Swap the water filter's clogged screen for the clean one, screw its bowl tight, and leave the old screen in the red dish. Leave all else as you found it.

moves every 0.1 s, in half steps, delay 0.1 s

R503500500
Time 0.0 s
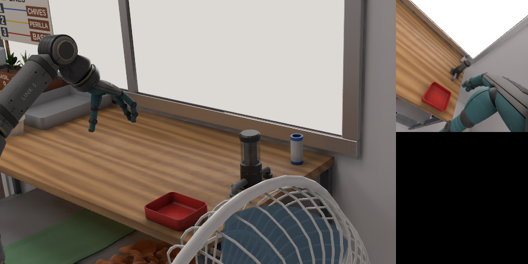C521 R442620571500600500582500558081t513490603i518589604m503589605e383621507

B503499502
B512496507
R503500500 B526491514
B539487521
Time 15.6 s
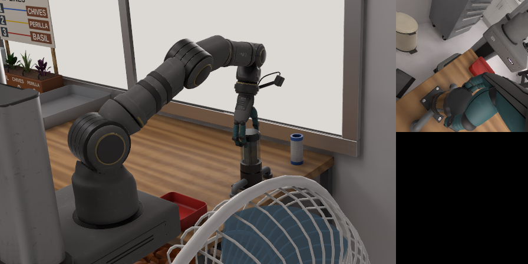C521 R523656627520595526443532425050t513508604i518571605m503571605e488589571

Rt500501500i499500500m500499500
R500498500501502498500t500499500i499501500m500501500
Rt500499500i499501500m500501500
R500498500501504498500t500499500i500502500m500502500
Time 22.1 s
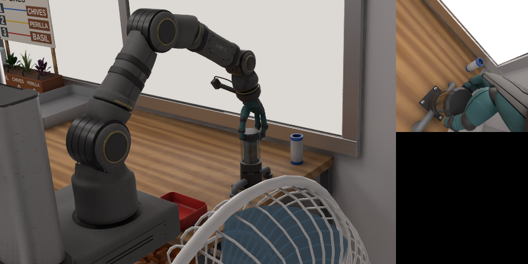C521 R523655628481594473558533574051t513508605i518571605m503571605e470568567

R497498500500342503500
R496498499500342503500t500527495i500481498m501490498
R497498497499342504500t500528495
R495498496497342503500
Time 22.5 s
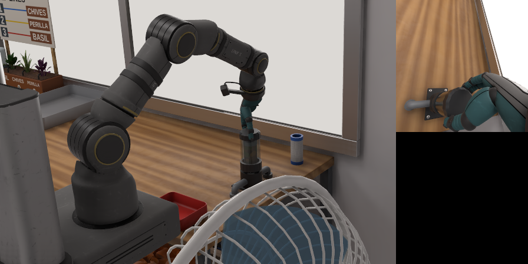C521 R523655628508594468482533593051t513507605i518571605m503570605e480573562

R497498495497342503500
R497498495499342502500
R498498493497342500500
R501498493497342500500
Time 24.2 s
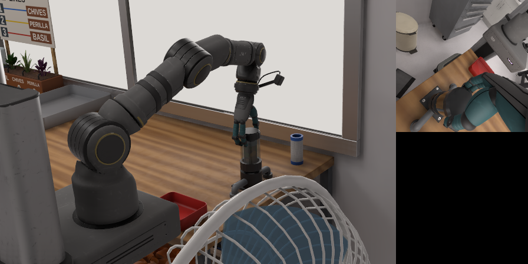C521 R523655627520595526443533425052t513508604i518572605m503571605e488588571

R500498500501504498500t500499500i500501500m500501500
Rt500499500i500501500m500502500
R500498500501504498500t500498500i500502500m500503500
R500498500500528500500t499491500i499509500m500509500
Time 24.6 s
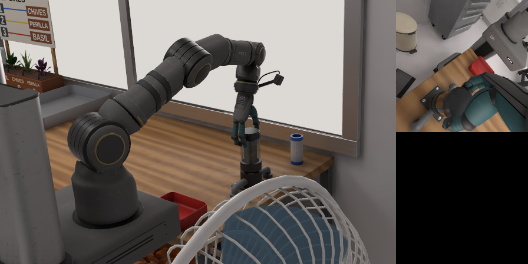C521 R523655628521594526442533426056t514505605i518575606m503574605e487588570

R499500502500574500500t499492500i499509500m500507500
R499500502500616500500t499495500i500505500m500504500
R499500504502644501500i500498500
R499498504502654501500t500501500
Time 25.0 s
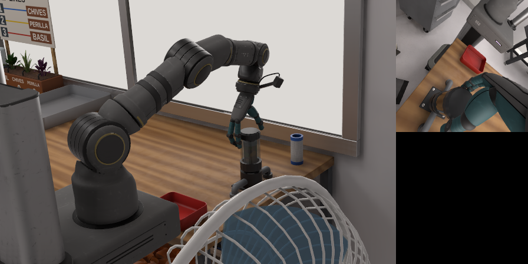C521 R523655628529594516418534453072t513498605i518583606m503581605e488588570

R500498506502658501500
R500498506500658500500
R503500505500658500500
R503500505502658501500
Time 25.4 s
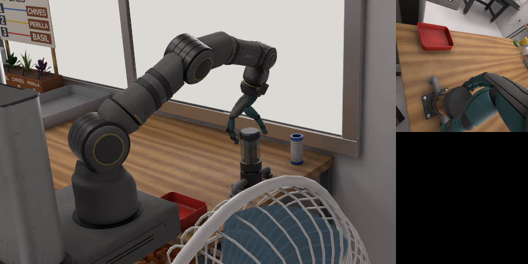C521 R523655628533594493408534520069t513499605i518580606m503581605e488585566

R505498504502658501500
R506498502502658501500
R506498502502658501500
R507498501502658501500
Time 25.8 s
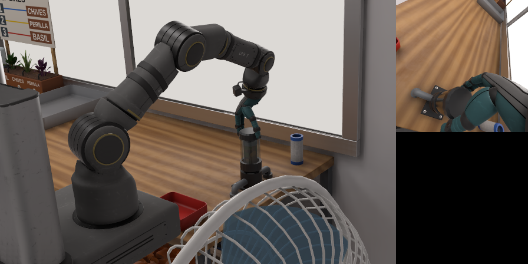C521 R523655628513594469464534587069t513499605i518580606m503581605e485577563

R507498501502658501500
R507498498501658498500
R507498498501658498500
R507498495501658498500
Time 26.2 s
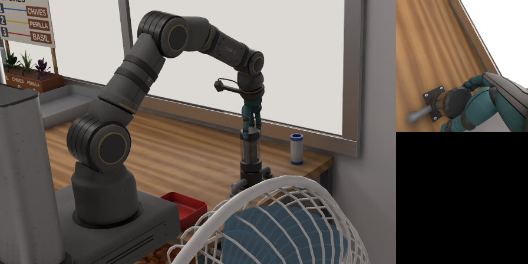C521 R523655628485594469541534584069t513499605i518580606m503581605e476570564

R505498494501658498500
R505498494501658498500
R502498494500658500500
R502498494498658499500
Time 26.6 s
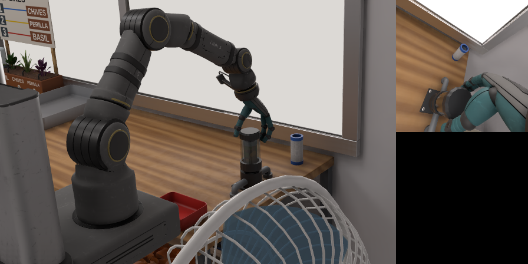C521 R523655628467594491591534525069t513499605i518580606m503581605e466569571

R500498494498658499500
R498500493498658499500
R495500493498658499500
R495500493498660499500
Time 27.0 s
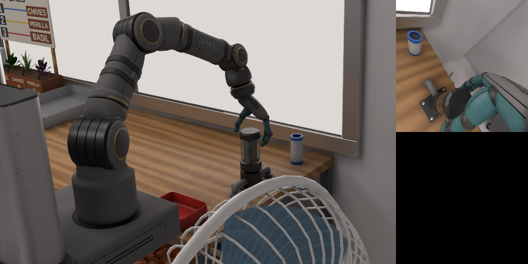C521 R523655628472594519579534448069t513499605i518580606m503581605e461573578

R495500496499658502500
R494500498499658502500
R494500498499658502500
R493500499499658502500
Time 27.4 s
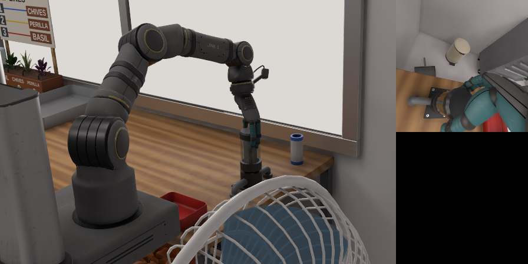C521 R523655628496594534512534407069t513499605i518580606m503581605e462581584

R494500500500658500500
R496500502500632500500
R497500500499586502500
R498500499499542502500
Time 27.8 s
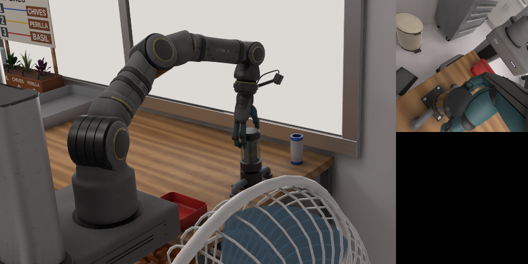C521 R523655628521594527442534426069t513499605i518580606m503581605e467587586

hold
hold
hold
Rt500502500i500499500m500497500
R500500500500498500500t500508500i500493500m500492500
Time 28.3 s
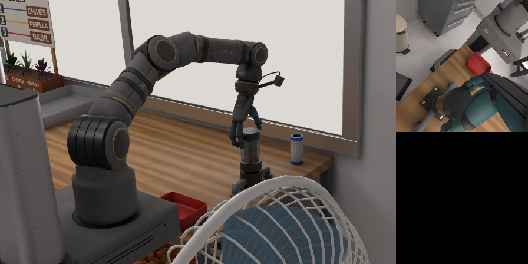C521 R523655627523594523433533433069t513499605i518580606m503580605e469588586

Rt500511500i500490500m500488500
R500500500500496500500t500511500i500490500m500489500
Rt500500499i500502500m500495500
R503498500500488500500t500512500i500494500
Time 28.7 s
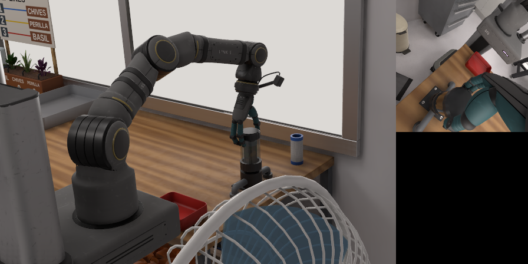C521 R523655628523594524434533432053t513506605i518573606m503571606e469589586

R504498498501450498500t501526496i500484498m501493498
R507498498501404498500t502537491i499476496m501488497
R508498496501366498500t502535491m501487497
R508498496500350500500t503536490i499474495m501484497
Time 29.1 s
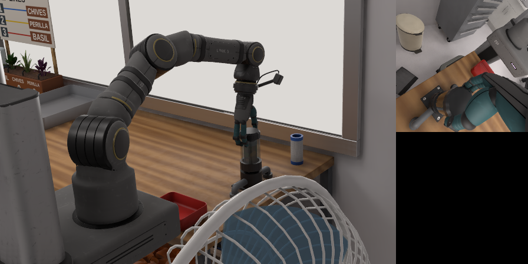C521 R523655628516594529456533417050t513509605i517572605m503572605e468588586

R508498499500344500500
R508498499500342500500t502533491i500476496m501485497
R509498502503342500500t502530493i500480497m501487498
R507498504503342500500t502527495i500482498m501488498
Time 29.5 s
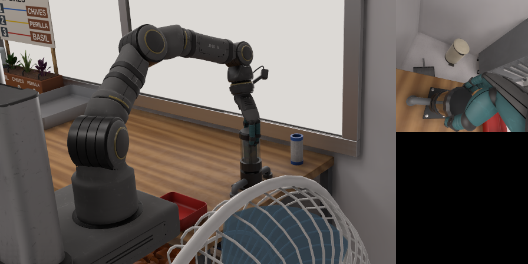C521 R523655628489595530532533411050t512508604i517572605m503571605e463581585

R506498505502342501500t502525496i500484498m501490498
R506498505502340501500t502523497i500485499m501490499
R505498507502340501500t501521497i500486499m501491499
R502498507502342501500
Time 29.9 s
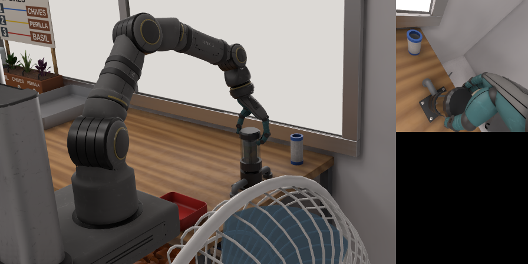C521 R523655628469594511588533466051t512507604i517572605m503571605e461573579

R500498506502342501500t502524497i500485499
R499498507502342501500t502527495i500483498m501490498
R498498506502342501500t502528495i500482498m501489498
R498498506502342501500t502529494i500481498
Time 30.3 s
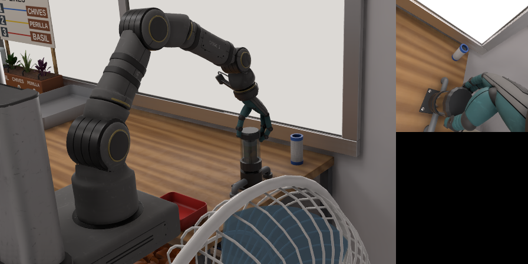C521 R523655628471594484584533544051t513508604i518572605m503571605e466569571

R496498505500342503500
R495498503499342502500
R493498502499340502500
R494498500499340502500
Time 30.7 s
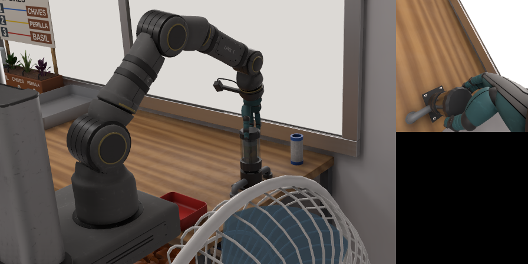C521 R523654628493594468523533592051t513508604i518571605m503571605e476570564

R493498499499340502500t502527495i499483498
R494498498499342502500
R495498496499342502500
R497498495498342499500t501526495i499484498m501490498
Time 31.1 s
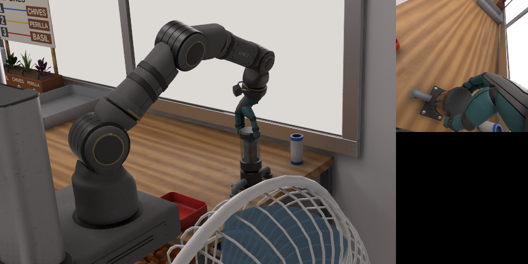C521 R523654628517594472454533583051t513508604i518571605m503571605e485577562

R497496495498340499500t500525496
R498496493498340499500
R499494492497340497500t500524496
R502492491497342497500
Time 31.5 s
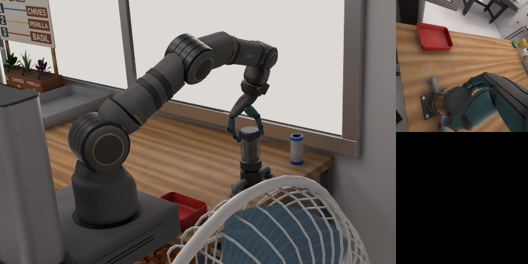C521 R523654628532595498406533510051t514508604i518572605m503571605e489585566

R502490491498342496500
R504488493500350497500
R502490494500388497500
R503490497
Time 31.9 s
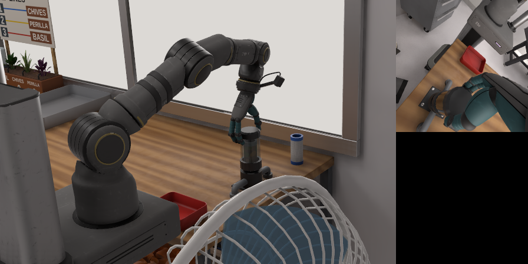C521 R523653628524594523429533437051t513509604i517572605m503572605e488588570

hold
hold
hold
hold
R500482500495512503500
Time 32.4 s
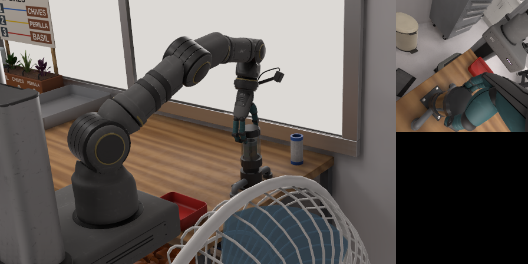C521 R523653628520594527443534425050t513509604i518572605m503571605e487587570

R500464500492528506500
R499444502494560508500
R499432502496590505500
R497426503499612502500
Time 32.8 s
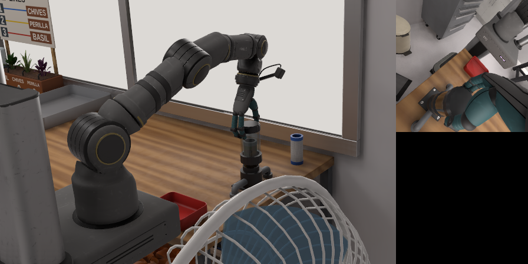C521 R523649628521595522434530432050t513509604i518572605m503571605e487589572

R499422504500622500500
R499422504500626500500
R495426503502626501500
R469438506502616501500
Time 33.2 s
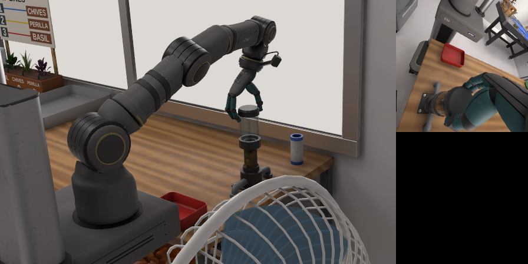C521 R523637628529595505406530483050t513509604i518572605m503571605e487587570

R435452509500604503500
R403474513500580503500
R383492515500560503500
R381520515500546500500
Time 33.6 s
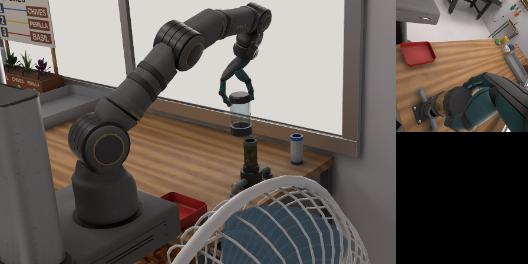C521 R516629629527596489412529538050t513509604i518572605m503571605e483575563

R390546513500536500500
R417578509500530500500
R445604506502524501500
R472622502502518501500
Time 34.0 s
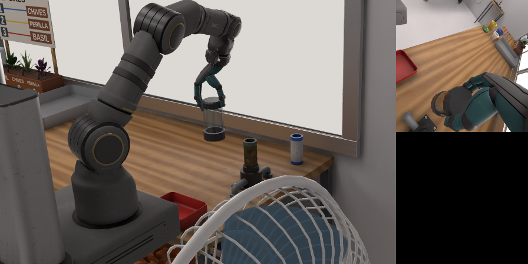C521 R498634631524595483423530557050t513509604i518572605m503571605e474566559

R489628501502514501500
R497626500500512500500
R500618500500510500500
R500592500
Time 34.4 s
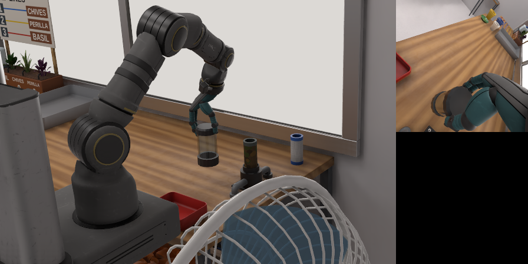C521 R494654632522596481429529564050t513509604i518572605m503571605e477569561

R498566499500504500500
R501542498
R501528498500502500500
hold
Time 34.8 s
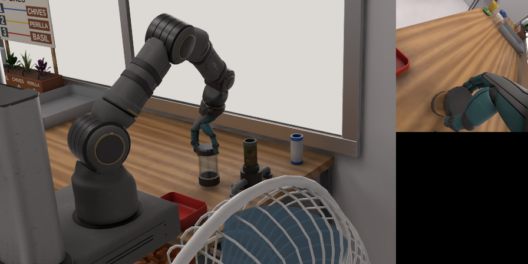C521 R494667632521596480431529566050t513509604i518572605m503571605e480573564

hold
hold
hold
Rt500518498i500487499m500492499
Rt500506500i500496500m500497500
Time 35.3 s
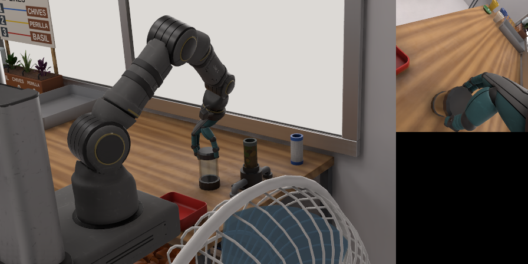C521 R494669632521596480431529566050t513509604i518572605m503571605e481574565

Rt500499500i500501500m500501500
Rt500499500m500501500
R501498498500498500500t500499500i500502500m500502500
R501496498t500498500i500502500m500502500
R501478498t500494500i500506500m500505500
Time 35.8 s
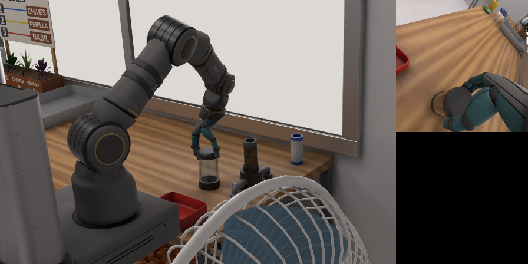C521 R494669632521596480431529566054t513506604i518574605m503573605e481574565

R501452498t500490500i500509500m500509500
R506416500502504501500t500492500i500507500m500507500
R518394497505512504500i500502500
R553400492512534510500
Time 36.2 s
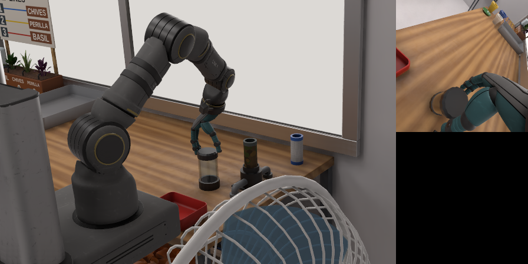C521 R495663631521596480431529566072t513498605i518583605m503581606e479572563

R592426486520556517500
R625460482530574520500
R637484479535582521500
R623498481534574515500
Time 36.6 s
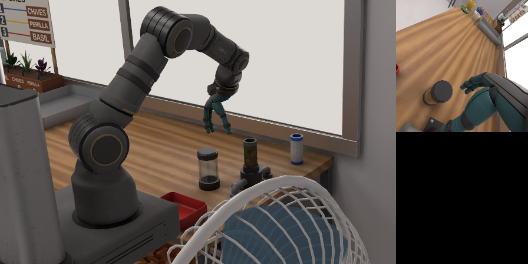C521 R505650630511598485447519583073t513496604i518582605m503582605e479568556

R601502483528560510500
R564504489517538504500
R534502494509520502500
hold
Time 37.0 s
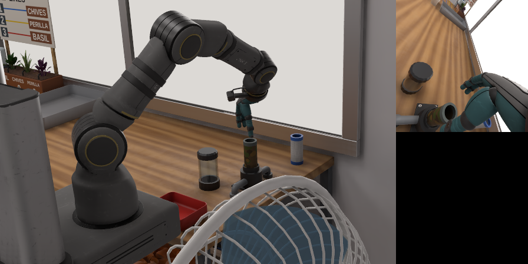C521 R522650628500600499479501598073t513496604i518582605m503582605e484570549

hold
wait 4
R499500502
hold
hold
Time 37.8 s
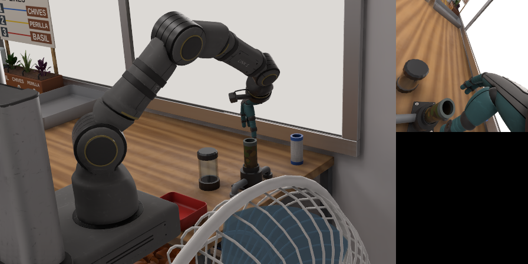C521 R523650628500600500482500598073t513496604i518582605m503582605e485570549

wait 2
R500512500t500506500i500494500m501495500
R499524502t500511500i500489500m501489500
R499540502t500512500i500488500m500488500
R499550502t500511500i500489500m500488500
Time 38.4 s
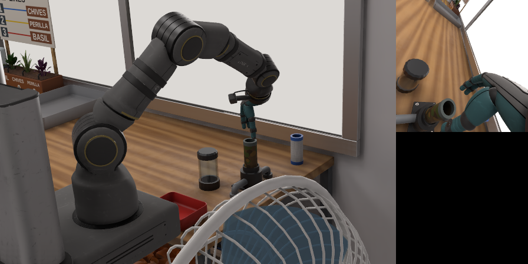C521 R523651628500600500482500598067t513499605i518579605m503579605e485570549

R500550500t500511500i500488500m500488500
R500544500t500511500i500488500m500488500
R500530500t500510500i500489500m500489500
Ri500494500m500494500
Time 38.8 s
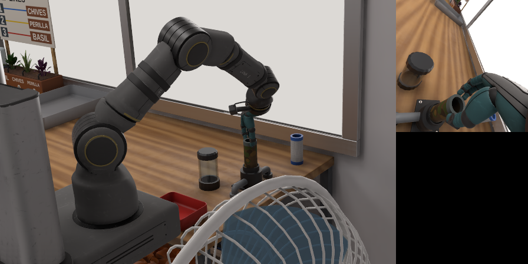C521 R523659628500600500482500598034t513515605i518562606m504562606e488573550

R502506501500498500500t500502499i500498499m500499499
Rt501508498i499495498m500498498
Rt501515496i499492497m500496498
Ri499491498
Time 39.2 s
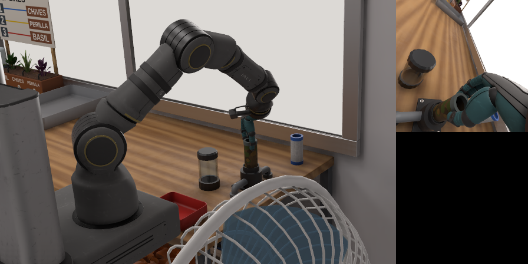C521 R523661628500600500481500598030t513516605i518558605m503559606e489574550

Rt501516497i500489498m500494499
hold
hold
Rt501516496i499490497
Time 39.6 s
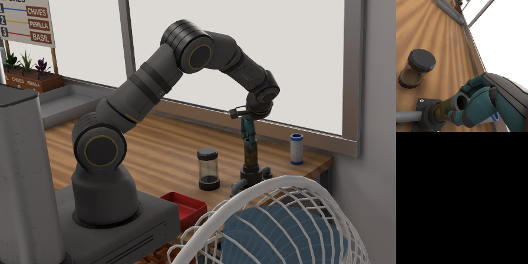C521 R523661628500600500481500598028t513518604i518558605m503559605e489575550

hold
hold
R501478498
R497456495500498500500
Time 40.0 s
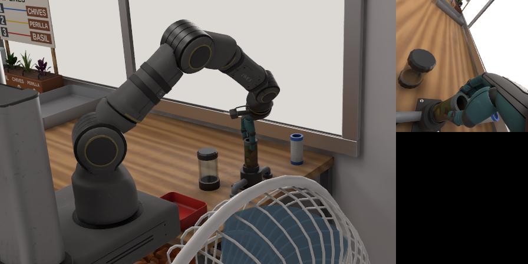C521 R523661628500600500481500598028t513518604i518557605m503558605e489575550

R477432481500492500500
R451426462500486500500
R422442440500478500500
R402468423500472500500
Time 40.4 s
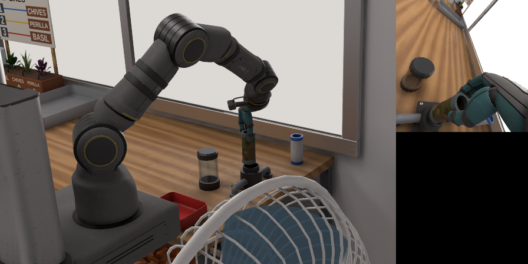C521 R521654627500600500479500598028t513518604i518557605m503558606e485570548

R387490413499468502500
R384502408499466502500
R381504408499466502500
R382506407499466502500
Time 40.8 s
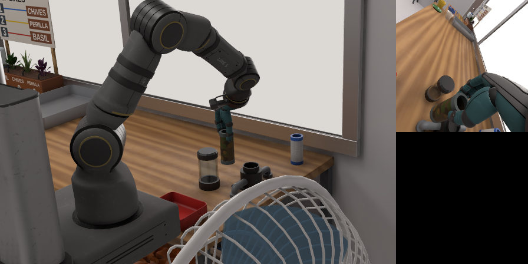C521 R504649614500600501463500593028t513518604i518557605m503558606e474560540

R381506408499466502500
R382512407499466502500
R387526413499466502500
R399544421499470502500
